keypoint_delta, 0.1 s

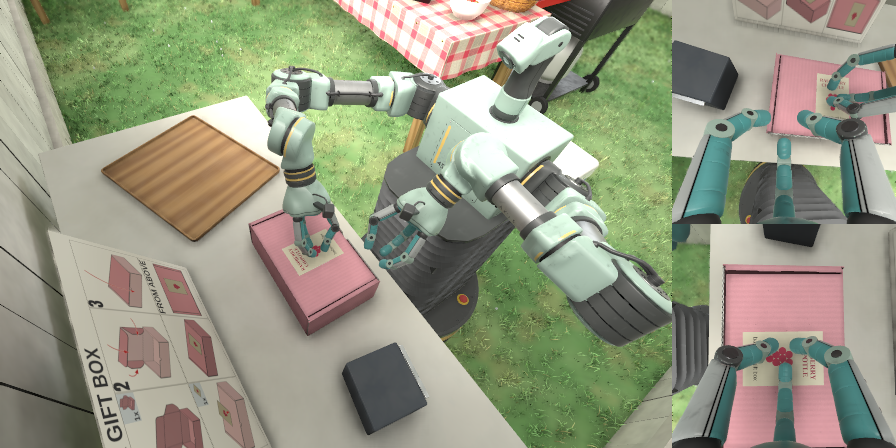R 20 638 399, 24 87 -43, -97 22 -11, 25, tips 0 -16 147, 14 8 146, -25 17 151. L 144 577 357, -55 78 -31, -82 -42 40, 35, tips 0 26 147, 22 -13 147, -22 -13 147. Base. Camera 1534, 8 81 58, 100 -10 0

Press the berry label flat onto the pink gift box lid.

R500515500497501500507500501t500500500i500500500m507493498 L518479451499507505536520509t500513500i511494500m489493500 B500500500
